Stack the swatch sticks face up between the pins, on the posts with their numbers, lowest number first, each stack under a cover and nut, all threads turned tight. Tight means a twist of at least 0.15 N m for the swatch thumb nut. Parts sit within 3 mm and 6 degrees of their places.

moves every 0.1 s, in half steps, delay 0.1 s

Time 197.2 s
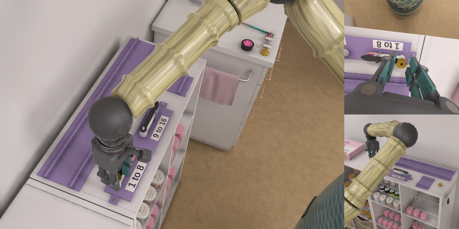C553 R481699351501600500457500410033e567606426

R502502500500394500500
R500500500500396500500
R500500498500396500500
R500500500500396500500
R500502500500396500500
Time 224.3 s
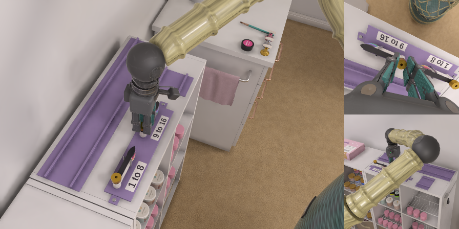C553 R496699391500600500467500405021e594607451

R500498500502608500500
R500498500502610500500
R500498500502608498500
R500498500502610498500
R500498500502610498500
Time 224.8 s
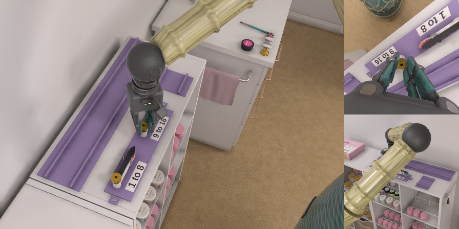C553 R496699390500600499402500479021e594594442

R500498500502610498500
R500498502502610498500
R500498502502600498500
R500498502502558498500
R500498502502518498500
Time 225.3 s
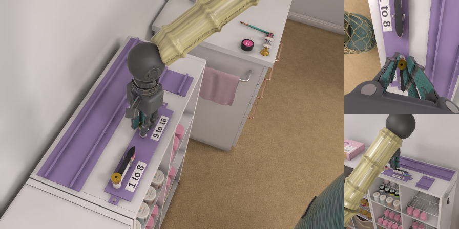C553 R496699390500600499428500569021e593580427

hold
R500498502500500500500
hold
R500500500
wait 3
R500500500500500500512
hold
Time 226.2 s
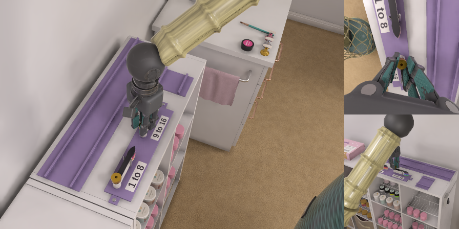C553 R496699390500600500430500571021e593579425

hold
hold
R500500500500494500500
R500498500500458500500
R500498500500416500500
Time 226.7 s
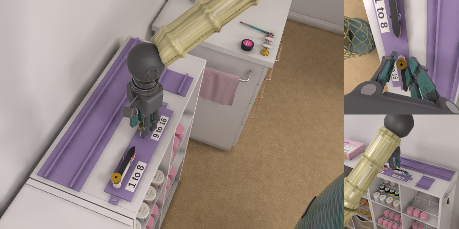C553 R496699391500600500429500570033e593579425

R500500500500396500500
R500500500500392500500
R500500498500392500500
R500500498500392500500
R500500500500392500500
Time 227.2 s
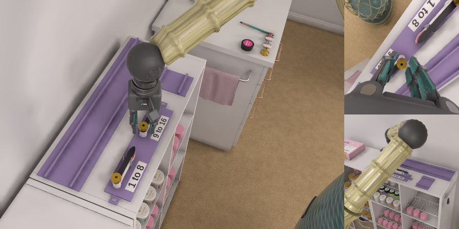C553 R496699391500600500401500485033e594592439

R500500500498392500500
R500500500498392500500
R500502500500392500500
R500500498500392500500
R500500498500392500500
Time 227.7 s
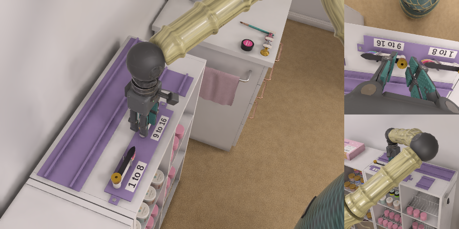C553 R496699391500600500462500408033e594605450

R500500500500394500500
R500500500498396500500
R500500498498396500500
R500500498500396500500
R500500500500398500500
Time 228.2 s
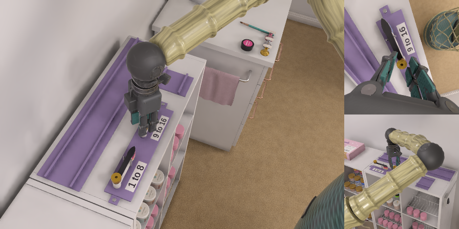C553 R496699391500600500558500418033e593616456

R500502500500398500500
R500500500500398500500
R500500498500396500500
R500500498500396500500e497538514
R500500498500398500500
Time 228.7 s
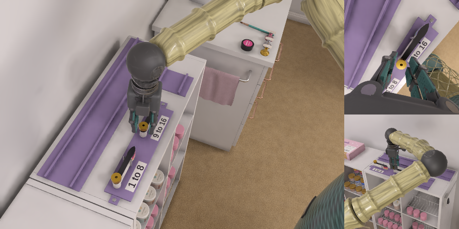C553 R496699391500600500600500503033e593625460

R500500500500398500500
R500500500500396500500
R500500498500398500500
R500502500500398500500
R500500500500404500500
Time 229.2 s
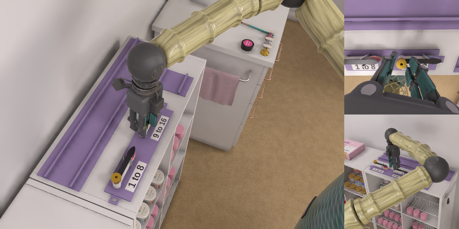C553 R496699391500600500553500584033e592633462

R500500500500424500500e498524506
R500500500500446500500
R500500500500470500500
R500500498500486500467
hold
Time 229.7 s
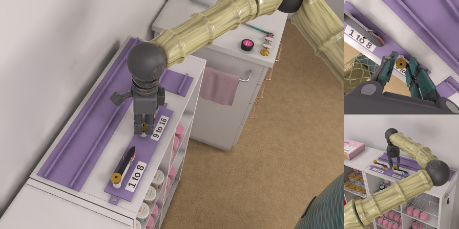C553 R496699391500600500494500600033e592638464

hold
hold
hold
hold
R500500500500544500500
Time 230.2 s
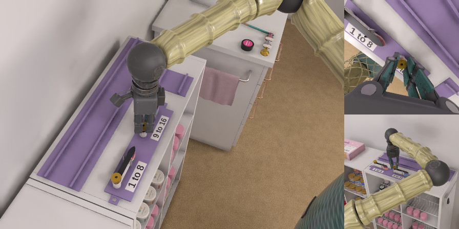C553 R496699391500600500491500600021e592638464

R500500500500586500500
R500500500500602498500
R500500500500604498500e502478494
R500500500500604500500
R500500500502602500500
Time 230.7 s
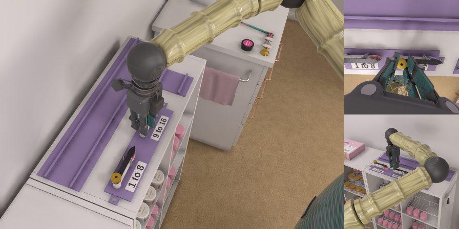C553 R496699391500600500566500575021e592633462

R500500500502602500500
R500500500500602500500
R500500502500602498500e502474492
R500500502502602498500
R500500500502602500500
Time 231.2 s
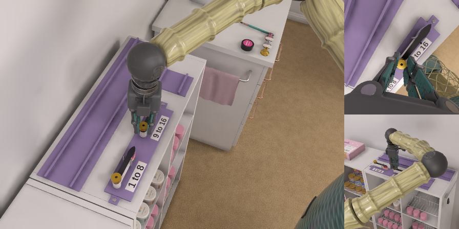C553 R496699391500600499599500487021e593625460

R500498500502604500500
R500498500502604500500
R500498500500602500500
R500498500500602500500e501470484
R500498500502604498500
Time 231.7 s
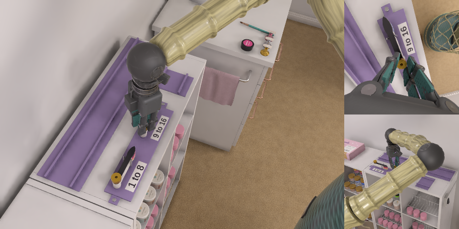C553 R496699391500600500545500411021e594615456

R500498500500606498500
R500498500502608500500
R500498500502608500500
R500498500502608498500
R500498500502608498500
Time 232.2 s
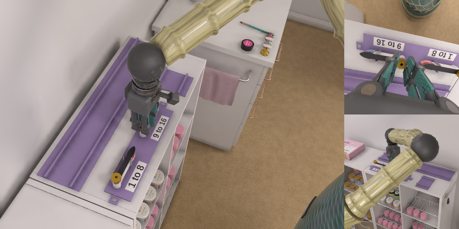C553 R496699391500600500448500415021e594605450

R500498500502608500500
R500498500502610500500
R500498500502612500500
R500498500502612498500
R500498500502612498500
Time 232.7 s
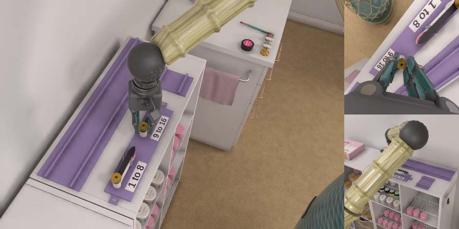C553 R496699390500600499400500503021e594591439

R500498502502612498500
R500498502502596498500
R500498502502552498500
hold
hold
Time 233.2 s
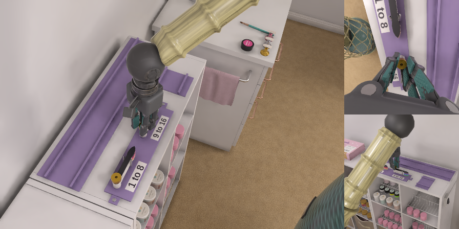C553 R496699390500600500430500571021e593580426

R500500500500500500500
hold
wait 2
R500500500500500500512
hold
hold
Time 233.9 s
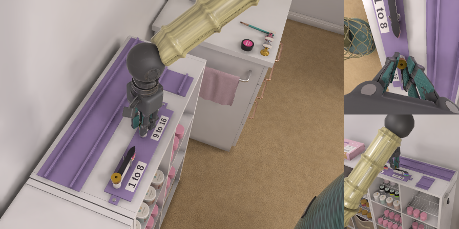C553 R496699391500600500430500572024e593579425

hold
R500500500500498500500
R500498500500470500500
R500498500500426500500
R500500500500400500500
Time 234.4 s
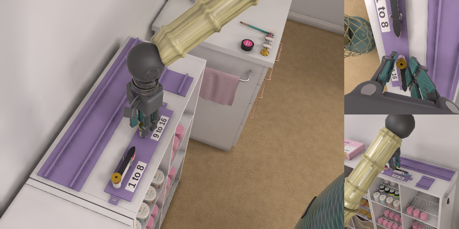C553 R496699391500600500424500565033e593581427

R500500502500392500500
R500500498500392500500
R500500498500392500500
R500500500500392500500
R500502500498392500500
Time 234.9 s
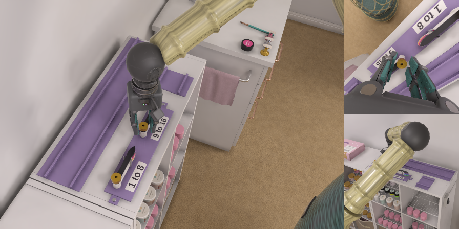C553 R496699391500600500404500471033e594594442

R500502498498392500500
R500500498500392500500
R500500498500392500500
R500500498500392500500
R500500500500392500500
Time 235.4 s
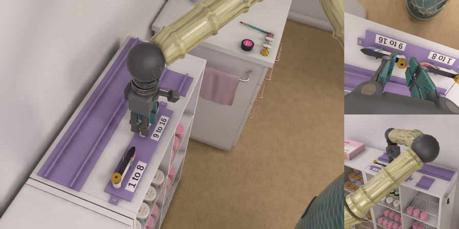C553 R496699391500600500475500403033e594607451

R500500500498394500500
R500502500498396500500
R500500500500398500500
R500500498500398500500
R500500498500398500500
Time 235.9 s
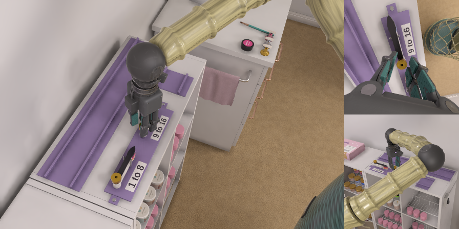C553 R496699391500600500568500427033e593618457

R500500500500396500500
R500502500500396500500e497538514
R500502498500398500500
R500500498500398500500
R500498498500396500500
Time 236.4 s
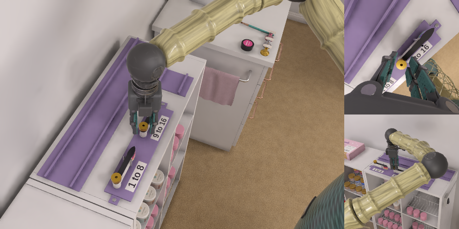C553 R496699391500600500599500516033e593627461

R500500500500396500500
R500500500500398500500
R500502500500398500500e496532508
R500500500500400500500
R500500500500416500500
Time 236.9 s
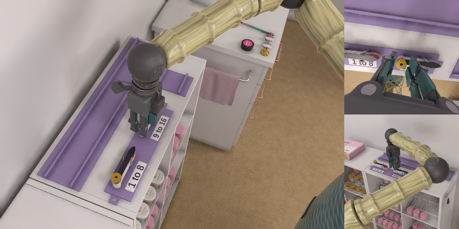C553 R496699391500600500541500591033e592634463

R500500498500440500500
R500500498500464500500
R500500500500482500467
hold
R500500500500498500500
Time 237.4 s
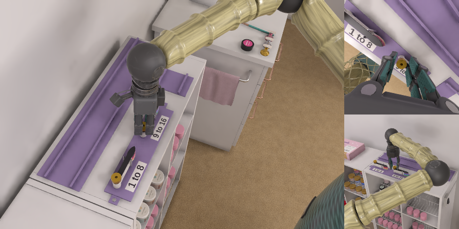C553 R496699391500600500492500600031e592638464

hold
R500500500
hold
hold
R500500500500544500500
R500500500500588500500e500484496
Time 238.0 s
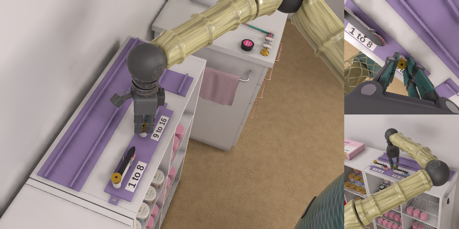C553 R496699391500600500491500600021e592638464

R500500500500602498500
R500500500500602498500
R500500500502604500500
R500500500502604500500
R500500500500602500500e502476492
